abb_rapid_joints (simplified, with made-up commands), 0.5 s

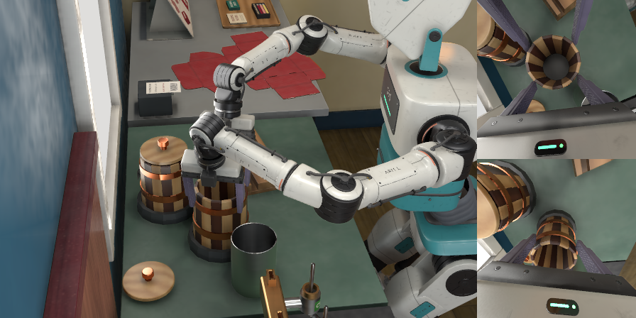R joints 107 -7 -109 49 -55 72 -30, 551 109 163, 4 27 -96, -99 15 0, 105. L joints 91 36 -78 67 100 -96 -66, 565 210 162, -3 -26 -96, -99 15 -1, 105. Torso joints 273. Base. Camera 473 1402 1130, 3 -82 -57, -100 -3 0
T_ROB_R: MoveAbsJ [107.3,-6.8,-109.0,49.2,-55.3,72.5,-30.4], v10, fine, tool0;
T_ROB_R: g_MoveTo 104.8;
T_ROB_L: MoveAbsJ [91.4,36.1,-77.7,66.6,100.0,-96.2,-66.1], v10, fine, tool0;
T_ROB_L: g_MoveTo 105.1;
Set_torso [272.9];
Set_base [0.0,0.0,0.0];

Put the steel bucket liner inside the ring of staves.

T_ROB_R: MoveAbsJ [108.3,-5.9,-108.8,50.4,-55.2,73.5,-30.0], v20, fine, tool0;
T_ROB_R: g_MoveTo 104.6;
T_ROB_L: MoveAbsJ [92.1,36.2,-77.4,66.1,99.9,-97.4,-66.5], v20, fine, tool0;
T_ROB_L: g_MoveTo 104.9;
Set_base [-0.1,0.0,0.0];
